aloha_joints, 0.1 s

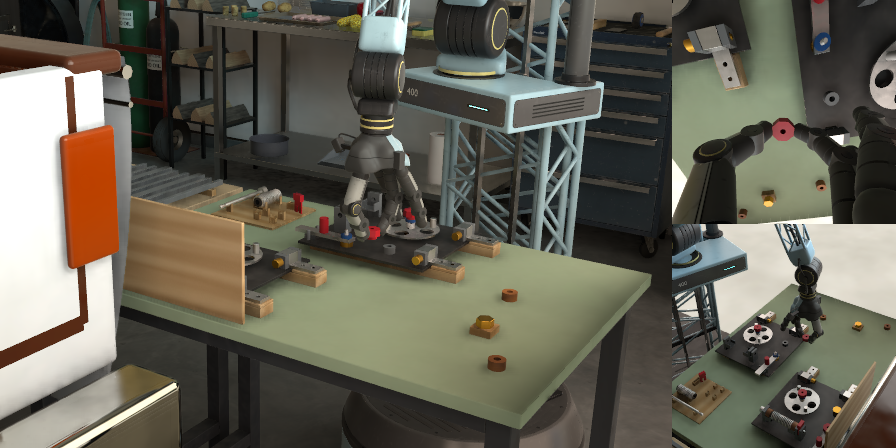R joints -21 36 8 122 -11 23 -149, 540 253 105, 0 0 -100, -99 -11 0, 24, tips 0 -26 175, 30 98 175, 0 21 178, -30 100 174. Torso joints 572. Base. Camera 1646 1548 674, -59 -75 -32, -79 61 2
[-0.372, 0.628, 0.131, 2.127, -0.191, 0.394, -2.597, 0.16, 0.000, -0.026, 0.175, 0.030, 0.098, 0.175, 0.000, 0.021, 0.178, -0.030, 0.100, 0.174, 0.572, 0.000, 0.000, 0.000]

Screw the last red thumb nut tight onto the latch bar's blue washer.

[-0.307, 0.598, 0.120, 2.214, -0.196, 0.337, -2.591, 0.06, 0.000, -0.014, 0.172, 0.030, 0.098, 0.176, 0.000, 0.003, 0.171, -0.030, 0.100, 0.175, 0.572, 0.000, 0.000, 0.000]
